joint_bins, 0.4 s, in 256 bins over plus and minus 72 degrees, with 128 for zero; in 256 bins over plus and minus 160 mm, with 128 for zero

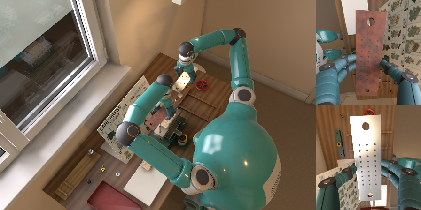R joints 120 87 -70 122 -67 101 64, 398 -257 330, 0 -8 -100, -100 0 0, 52, tips 0 -34 145, 12 35 146, -12 35 146. L joints 140 42 -85 105 -62 86 81, 383 -17 319, 0 6 -100, 99 -15 0, 52, tips 0 35 145, 12 -34 146, -12 -35 146. Torso joints 409. Base. Camera -7 602 1511, 31 -45 -84, -84 -55 -1

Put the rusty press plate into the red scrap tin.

138 100 126 125 132 125 155 76 128 128 128 128 128 128 128 128 128 120 157 132 150 123 131 97 76 128 128 128 128 128 128 128 128 128 126 128 128 128
